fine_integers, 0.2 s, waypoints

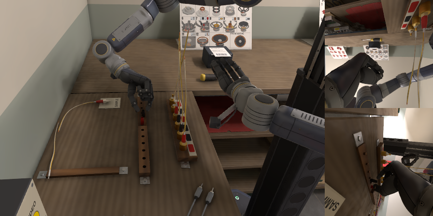R 415 -139 36, -3 79 -62, -100 -3 0, 9, tips 15 30 124, 15 63 125, 6 44 74, -10 40 66, -22 39 59. L 197 -106 196, 34 -82 46, 48 57 66, 0, tips 15 -41 123, 22 -51 126, 4 -50 125, -12 -51 122, -27 -53 109. Base. Camera 466 542 493, -14 -82 -56, -99 15 3
41540,-13868,3581,-17128,16544,8321,861,1513,2986,12416,1527,6288,12487,650,4407,7418,-986,4003,6614,-2159,3916,5945,19749,-10560,19628,9290,5790,-3011,0,1463,-4130,12349,2152,-5089,12575,447,-4973,12464,-1226,-5106,12174,-2742,-5286,10937,0,0,0

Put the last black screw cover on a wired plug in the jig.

41540,-13273,2657,-16991,16643,8249,814,1518,3104,12364,1498,6342,12495,569,4395,7372,-989,4007,6565,-2048,3916,5951,19717,-10578,19631,9299,5745,-3009,0,1556,-4433,12325,2067,-4775,12466,453,-4922,12438,-1227,-5129,12173,-2710,-5298,10930,-31,-5,1
